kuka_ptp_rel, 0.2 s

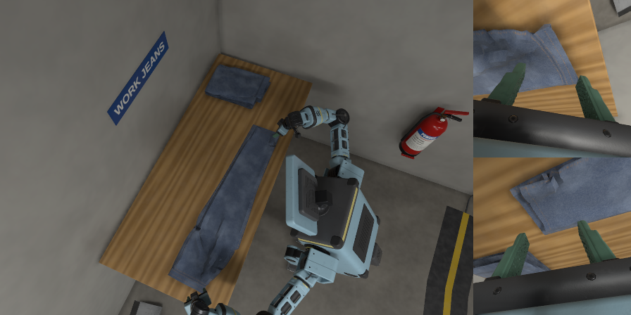R joints 143 76 -80 117 -90 98 -130, 485 -401 969, 37 -6 -93, 17 99 0, 67. L joints 130 75 -70 68 100 -97 -43, 540 577 947, 30 -28 -91, 64 76 -3, 70. Torso joints 266. Base. Camera 352 558 2562, 16 -40 -90, -92 -39 0

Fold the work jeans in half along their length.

R: PTP_REL {A1 -1.27, A2 -1.10, A3 -0.53, A4 -4.64, A5 1.33, A6 -0.08, A7 -4.30}
L: PTP_REL {A1 0.18, A2 -2.18, A3 -0.71, A4 0.02, A5 -3.34, A6 -0.02, A7 6.23}
L: GRIP(66.7)
